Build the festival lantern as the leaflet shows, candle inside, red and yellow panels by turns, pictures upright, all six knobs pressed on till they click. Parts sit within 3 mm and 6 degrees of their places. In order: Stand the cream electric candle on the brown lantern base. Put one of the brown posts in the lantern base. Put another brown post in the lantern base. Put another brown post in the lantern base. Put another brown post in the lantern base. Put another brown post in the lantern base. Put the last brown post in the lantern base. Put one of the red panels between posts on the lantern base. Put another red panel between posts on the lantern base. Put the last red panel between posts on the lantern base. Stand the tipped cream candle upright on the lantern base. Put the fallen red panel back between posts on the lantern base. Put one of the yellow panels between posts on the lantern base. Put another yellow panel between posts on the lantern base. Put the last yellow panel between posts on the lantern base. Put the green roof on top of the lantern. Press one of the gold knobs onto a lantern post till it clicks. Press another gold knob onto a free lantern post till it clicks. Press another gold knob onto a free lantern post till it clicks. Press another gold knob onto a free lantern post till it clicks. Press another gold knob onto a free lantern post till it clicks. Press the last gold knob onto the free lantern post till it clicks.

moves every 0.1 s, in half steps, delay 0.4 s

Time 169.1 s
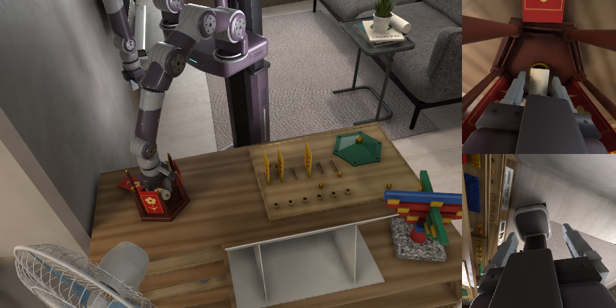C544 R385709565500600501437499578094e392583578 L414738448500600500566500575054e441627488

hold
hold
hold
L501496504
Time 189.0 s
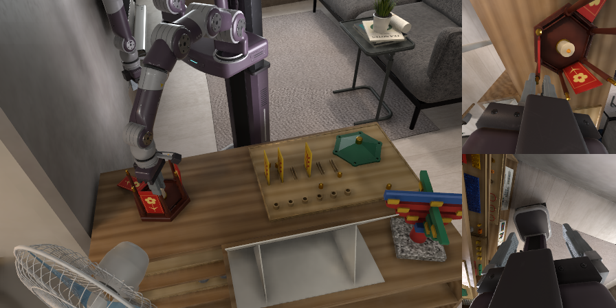C544 R385709565500600501437499578094e392583578 L421711431500600500527500596007e449610483

hold
L503500505500500500529
hold
hold
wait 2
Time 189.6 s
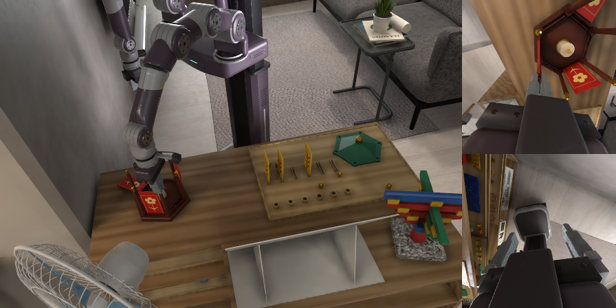C544 R385709565500600501437499578094e392583578 L421711431500600500527500596021e449610483

L501498506
hold
hold
hold
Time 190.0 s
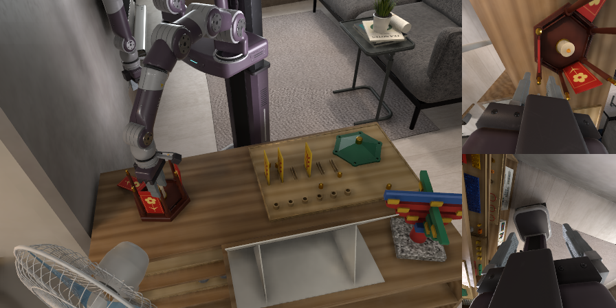C544 R385709565500600501437499578094e392583578 L421711431500600500527500596036e449610483

L501476504
L503454507498500500508
L514452525500496500500
L525460545500490500500
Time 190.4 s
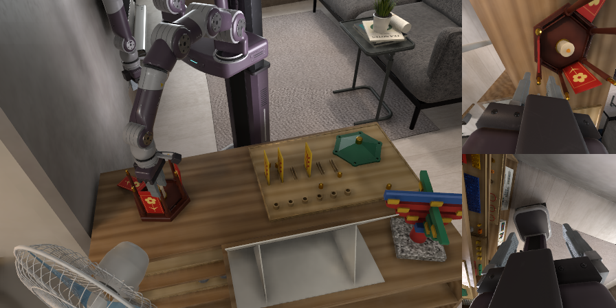C544 R385709565500600501437499578094e392583578 L421711431500600500527500596036e449610483

L540478563500486500500
L549498575500484498500
L542520568500484498500
L530536550502488500500
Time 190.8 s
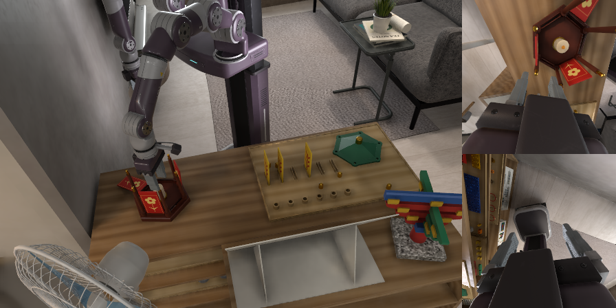C544 R385710565500600501437499578094e392583578 L423702434500600500524500597044e450603485

L516546527502494500500
L506544511
L501528504
L501510504
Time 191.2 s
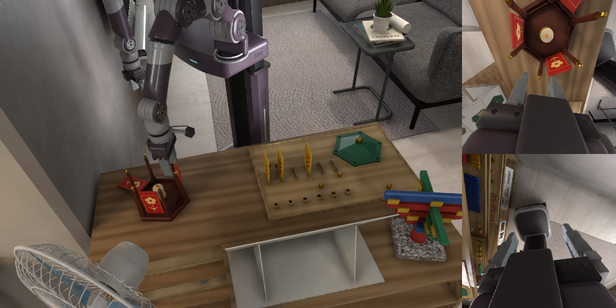C544 R385709566500600501437499578094e392583578 L432705448500600499513501599044e454593491

L501502504
hold
hold
hold
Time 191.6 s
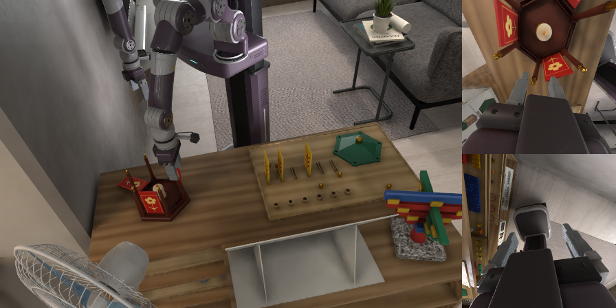C544 R385710565500600501437499578094e392583578 L433711448500600500512500599044e453597489

L502496502
L504494503500500500460
L504494503500500500460
L501498504500500500468
hold
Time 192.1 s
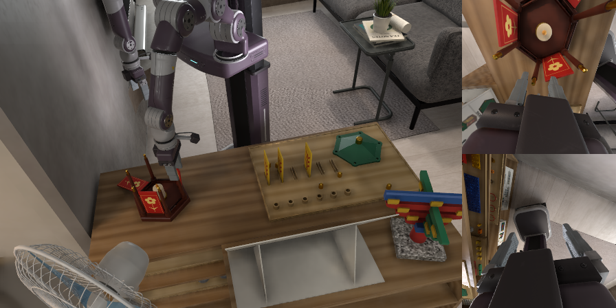C544 R385710565500600501437499578094e392583578 L433711448500600500512500599044e453597489

hold
hold
hold
hold
hold
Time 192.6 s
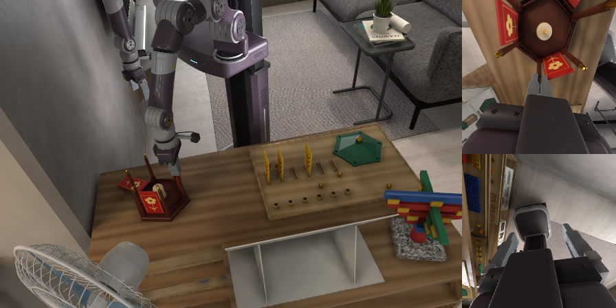C544 R385709565500600501437499578094e392583578 L433710448500600500512500599006e454597489

hold
hold
hold
L501500506498500500530
hold
L499500504500500500500
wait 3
L501480504
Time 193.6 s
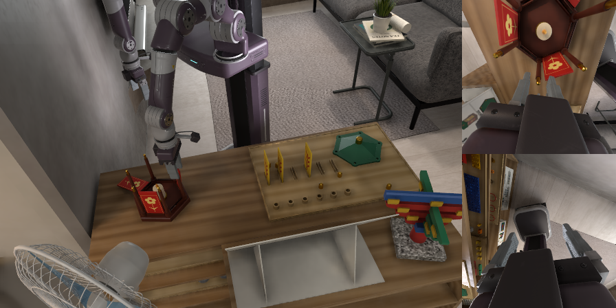C544 R385709565500600501437499578094e392583578 L433711448500600499512501599036e454597489

L501460504500498500500
L501458506500488500500
L499466508500476500500
L499478508500468500500
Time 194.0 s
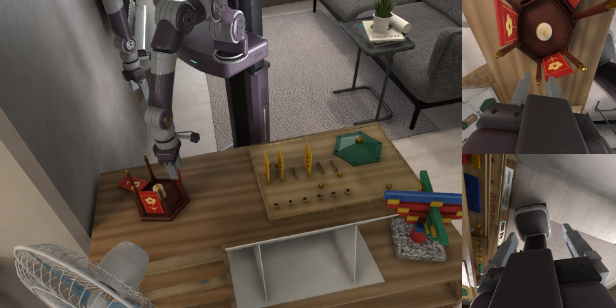C544 R385710565500600501437499578094e392583578 L433710448500600500512500599036e454596490

L499488508500464500510
L496494510500462500500
L496496510500462498500
L498498510500464500500
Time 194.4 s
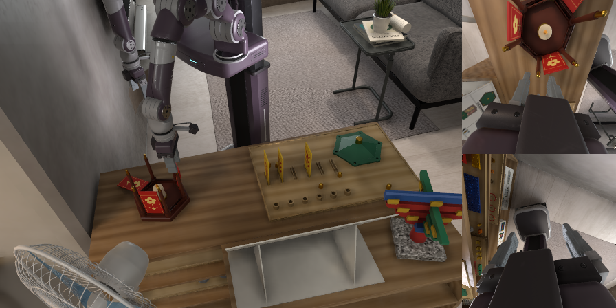C544 R385709565500600501437499578094e392583578 L433703449500600500503500600036e455591492

L498498510500464500500
L498498510500464500500e491516482
L496498510498464500500e490514484
L496500510498462500500e492518485
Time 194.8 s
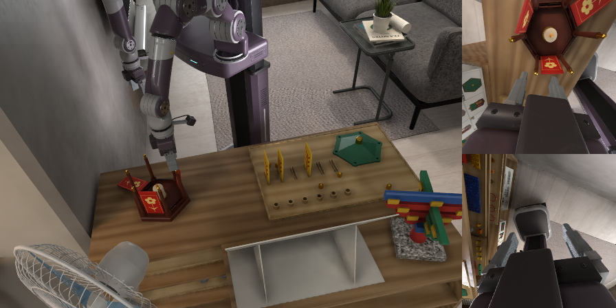C544 R385709565500600501437499578094e392583578 L432701450500600500471500596047e455589493

L498502510500462500500e494520487
L500500510500464500500e496520485
L498500510500464500500e494520487
L498500510500462500500e494520487
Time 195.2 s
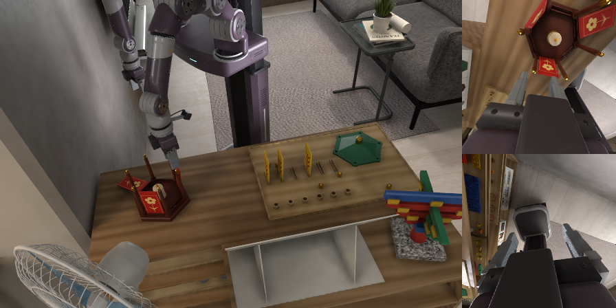C544 R385710565500600501437499578094e392583577 L432701451500600500446501584047e454589494

L498500510500462500500e494518485
L498500510500464500500
L496500510500464500500
L496502510500464500500
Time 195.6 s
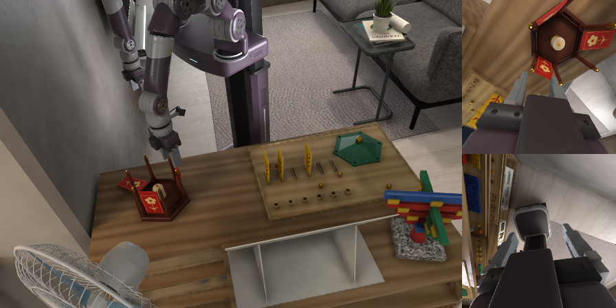C544 R385710565500600501437499578094e392583577 L431701452501600500427500569047e454588494

L498502510498464500500
L498502510498464500500
L498502510500464502500
L498502510500464502500
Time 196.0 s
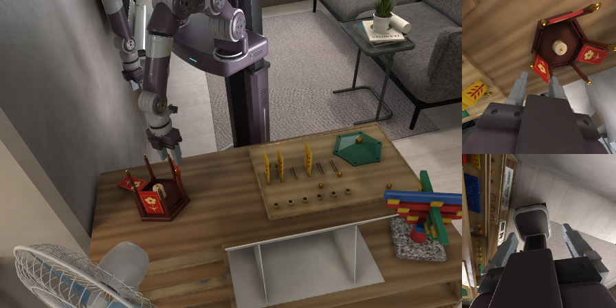C544 R385710565500600501437499578094e392583577 L430701454501600501409500542047e453588495

L498502510500464500500
L496502510500464500500
L498504510500462500500
L498506510500462500500
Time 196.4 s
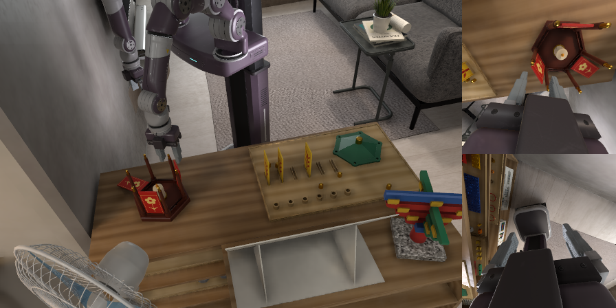C544 R385709565500600501437499578094e392583577 L430702455500600500401500515047e453588495

L498506510498464500500
L498508510498464500500
L498514510500466500500
L499536508500474500500
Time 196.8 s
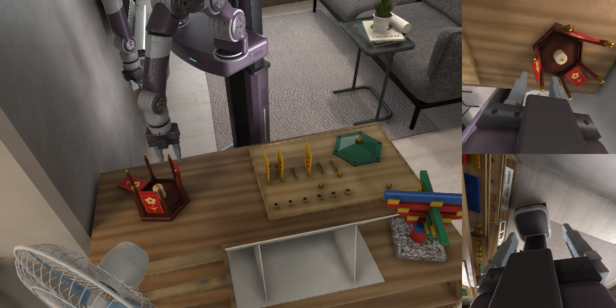C544 R385709565500600501437499578094e392583577 L429702456500600501400500491047e452588495

L499554506500484500500
L499552506
L499538504
L501522504
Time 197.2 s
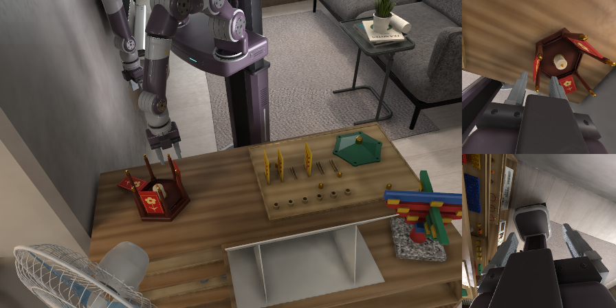C544 R385709565500600501437499578094e392583577 L429704457500600500407500464047e451589495

L501508504
L501502504
hold
hold
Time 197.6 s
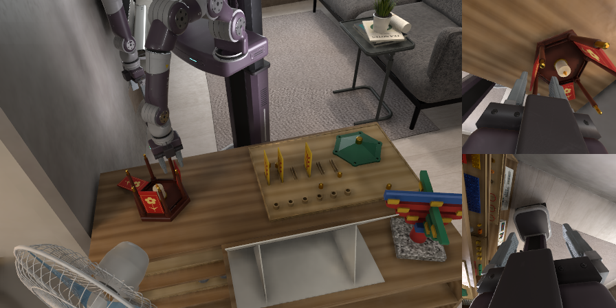C544 R385710565500600501437499578094e392583577 L428715458500600501410501457046e449598491

hold
L501500504
L503500505498500500460
L503500505498500500460
L501500504498500500460
L499500504500498500483
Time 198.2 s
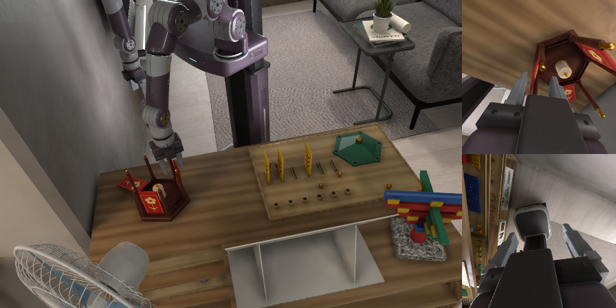C544 R385710565500600501437499578094e392583577 L429716458500600501409500458046e449598491

hold
L502496502500500500500
L501492504
hold
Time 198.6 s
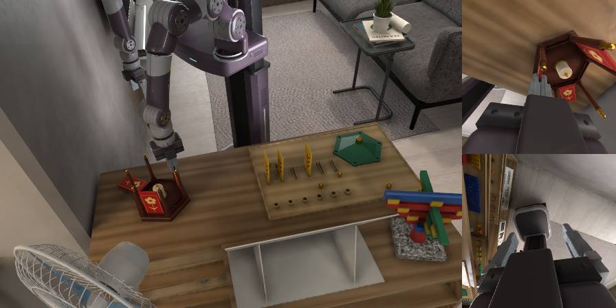C544 R385709565500600501437499578094e392583577 L429716458500600500409500458004e449598492

hold
hold
L500502502
L502506502
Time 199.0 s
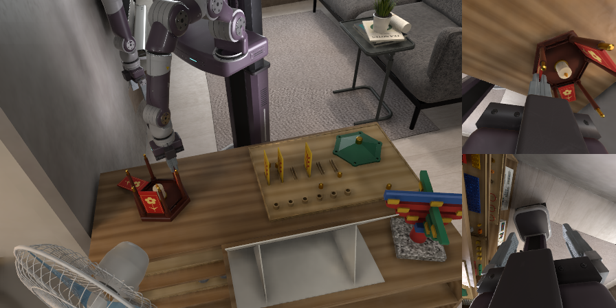C544 R385710565500600501437499578094e392583577 L429715458500600500410500457003e449597492

L501506504
L501504504500500500515
L501502504500500500507
hold
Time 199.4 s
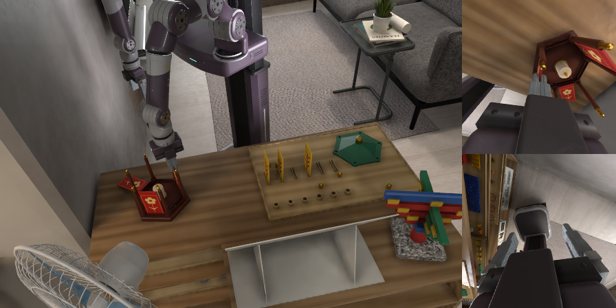C544 R385709565500600501437499578094e392583577 L429716458500600500410500457003e449597492

hold
hold
hold
hold
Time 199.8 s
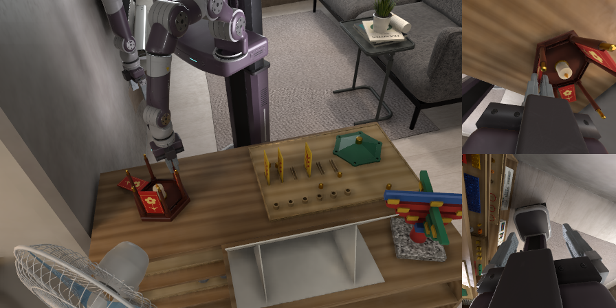C544 R385709565500600501437499578094e392583577 L429716458500600500410500457010e449598491

L499500504498500500526
hold
hold
hold
hold
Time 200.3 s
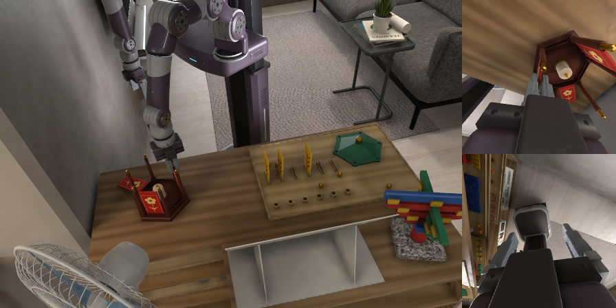C544 R385709565500600501437499578094e392583577 L429716458500600500410500457010e449598491

hold
L501476504
L499452504
L485432508498496500500
L466424513498490500500
L441436517496482497500
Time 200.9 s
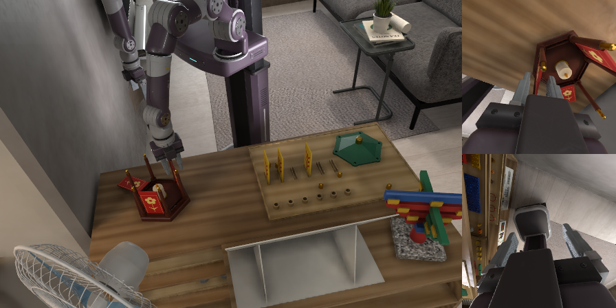C544 R385710565500600501437499578094e392583577 L429716458500600500410500457036e449597492

L417458523493474495500
L404480527493470495500
L402492527493468495540
L404502527493468495540
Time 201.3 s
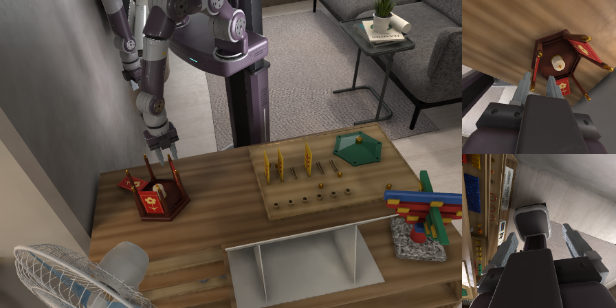C544 R385709565500600501437499578094e392583577 L424701459500600498412499453036e448587499

L408512528493468495530
L417536527495470495500
L429560523494472497500
L448582518496480497500
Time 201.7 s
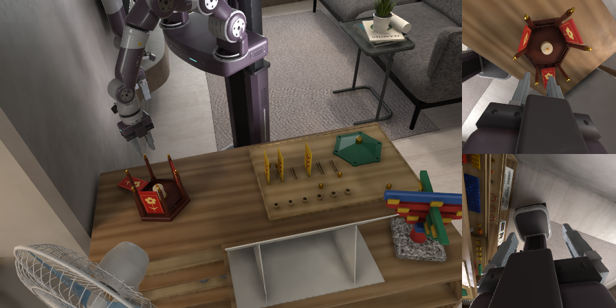C544 R385710565500600501437499578094e392583577 L406697463505600494423500436050e439589504

L465594515496486499500
L478600511498490500500
L489600508
L497598508498498502500
